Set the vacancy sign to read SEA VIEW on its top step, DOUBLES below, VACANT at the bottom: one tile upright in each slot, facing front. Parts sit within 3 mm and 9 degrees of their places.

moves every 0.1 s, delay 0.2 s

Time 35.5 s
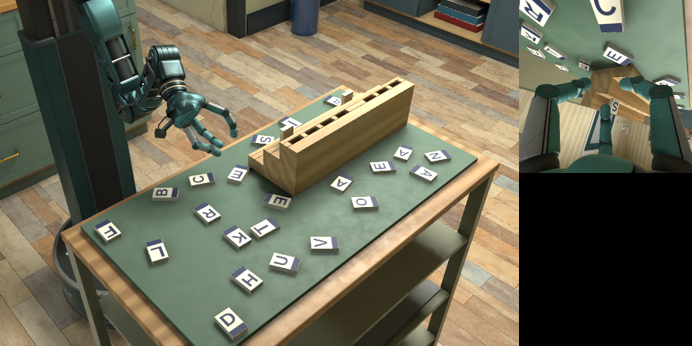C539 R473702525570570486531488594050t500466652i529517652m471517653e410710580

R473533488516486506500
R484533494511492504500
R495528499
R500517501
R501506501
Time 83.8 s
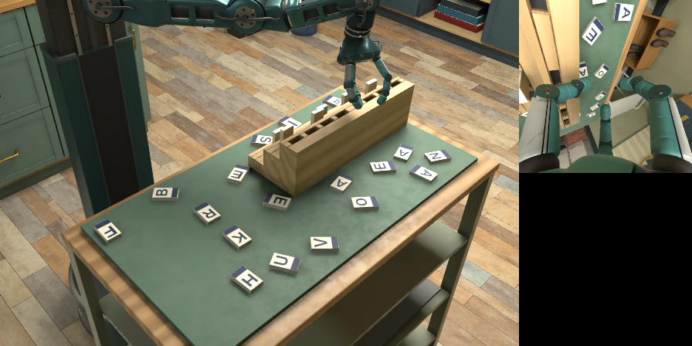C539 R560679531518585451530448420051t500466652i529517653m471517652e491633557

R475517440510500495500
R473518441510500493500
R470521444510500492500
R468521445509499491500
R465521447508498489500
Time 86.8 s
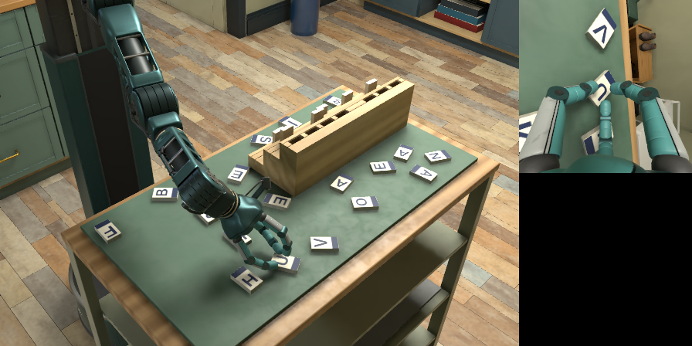C539 R509719454567571479508465407020t500478653i508505648m479512653e443664508

R504477502498498500500t500520490i497498499m526485485
R514472508492489501500t500514494i512507511m518490491
R524472514486480503500t500511495i516509513m515491493
R532474519481474504500m514492493
R534479523479473505500t500510496i506503503
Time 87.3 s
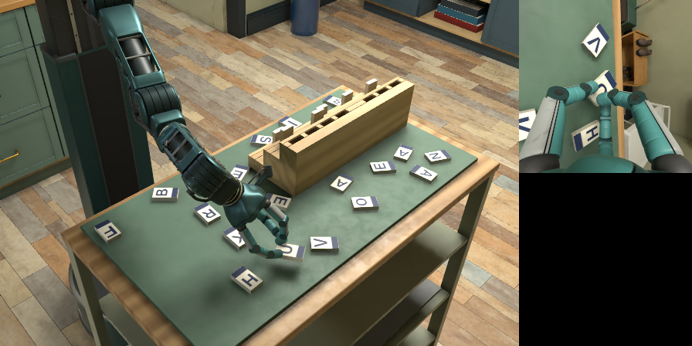C539 R514709457569570481521455413015t500478653i501500644m479512653e447663510

R535483526478472506500
R534483527478472506500t500513494i497498497m517490491
R533484529478473505500t500516493i494496496m520489490
R532485531477473505500t500518491i492495494m523487487
R531486533477473506500t500521490i491495494m526485485
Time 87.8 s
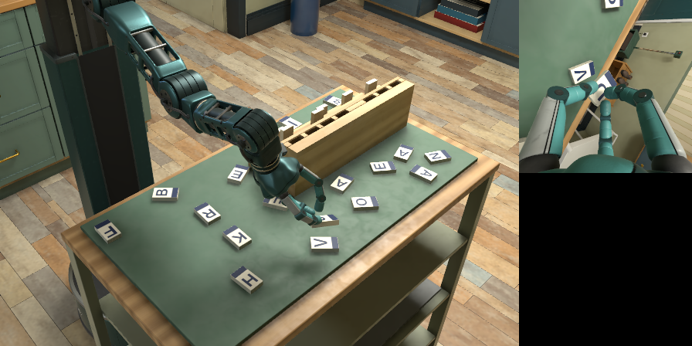C539 R533699472570570489563432462016t500478653i502501645m479512653e460661518

R530485534476474506500t500518491i497498498m523487487
R528485538475475506500t500520490i498499499m525485485
R526484541475476506500t500518491i503501502m522487487
R524482546474477506500t500519491i500500501m524486486
R522481551473478506500t500521489i498499499m526485484
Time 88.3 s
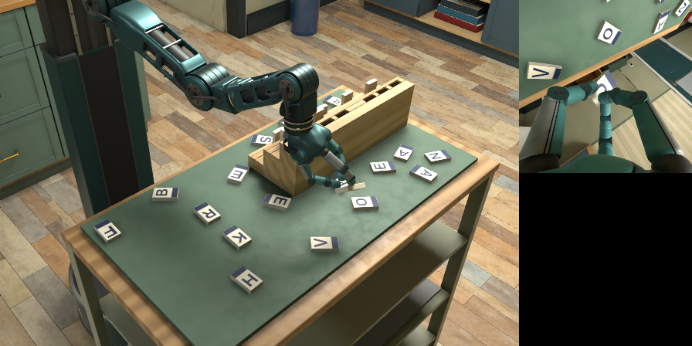C539 R547691489568573490573435519016t500478653i497498641m479512653e472666534

R518479557472480506500t500522489i497498497m527484483
R514478561473483506500
R509479564475487506500t500519491i502501501m524486486
R506480565477489505500t500521489i501500501m526485484
R502482565479491505500
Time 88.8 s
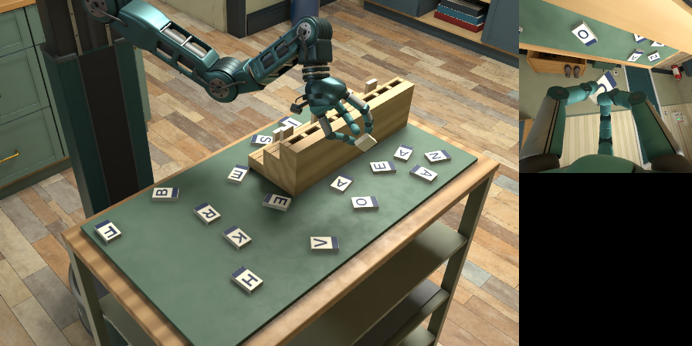C539 R555681519565572477564464568018t500478653i496497640m479512653e480675559

R499485565481492506500
R496489566482494507500
R494493567483494508500
R492502566483494510500
R492512563483494512500
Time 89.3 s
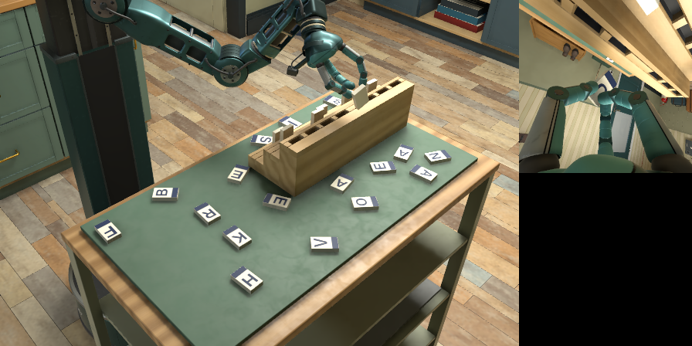C539 R553673556561568460554501584017t500478652i496498641m479512653e480679586

R496528550484493516500t500516493i505503504m520488489
R500540535486493517500t500510496i511506507m513493494
R502541517490495513500
R502533505494497508500
R502518500t500512495i501500500m515491493
